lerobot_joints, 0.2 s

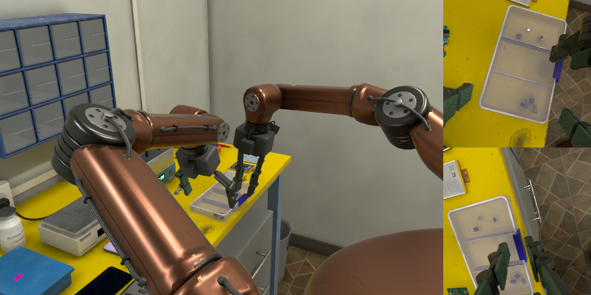R joints 123 28 -116 39 -44 73 -106, 823 7 63, 12 12 -99, -72 -67 -17, 28. L joints 123 54 -105 88 113 -54 5, 806 114 54, 23 -25 -94, -73 -69 0, 131. Torso joints 162. Camera -134 358 620, 88 -26 -39, -29 -96 -1
{"right_j1.pos": 122.6, "right_j2.pos": 27.9, "right_j3.pos": -116.4, "right_j4.pos": 39.0, "right_j5.pos": -43.8, "right_j6.pos": 72.7, "right_j7.pos": -106.2, "right_grip.pos": 20, "left_j1.pos": 123.3, "left_j2.pos": 54.3, "left_j3.pos": -105.5, "left_j4.pos": 88.0, "left_j5.pos": 113.2, "left_j6.pos": -53.6, "left_j7.pos": 5.5, "left_grip.pos": 95, "t1.pos": 161.6}

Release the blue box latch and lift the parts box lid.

{"right_j1.pos": 122.1, "right_j2.pos": 27.8, "right_j3.pos": -116.4, "right_j4.pos": 38.9, "right_j5.pos": -44.0, "right_j6.pos": 72.2, "right_j7.pos": -106.4, "right_grip.pos": 20, "left_j1.pos": 122.7, "left_j2.pos": 53.9, "left_j3.pos": -105.6, "left_j4.pos": 87.8, "left_j5.pos": 112.8, "left_j6.pos": -53.1, "left_j7.pos": 5.7, "left_grip.pos": 95, "t1.pos": 161.5}
